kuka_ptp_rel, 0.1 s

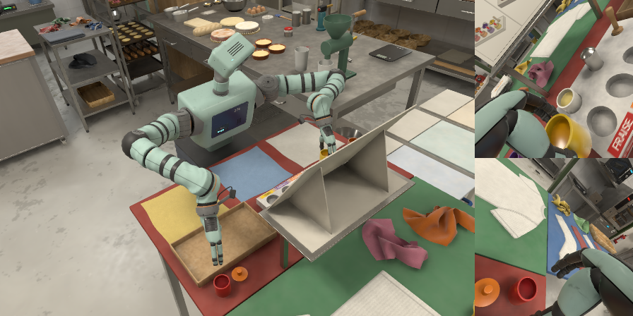R joints 121 80 -107 82 -119 73 -139, 652 -411 989, 0 0 -100, 87 -50 0, 66, tips 13 1 105, 18 79 105, 4 79 105. L joints 80 79 -51 126 94 -88 81, 513 195 946, 0 1 -100, -97 25 0, 43, tips 12 -8 104, 20 -64 106, 5 -64 105. Torso joints 154. Base. Camera 1230 -691 1828, -66 43 -62, 59 80 -7

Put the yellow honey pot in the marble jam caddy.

R: GRIP(65.8)
L: PTP_REL {A1 1.73, A2 -3.09, A3 -1.17, A4 -0.04, A5 -0.23, A6 -1.69, A7 2.03}
L: GRIP(28.0)
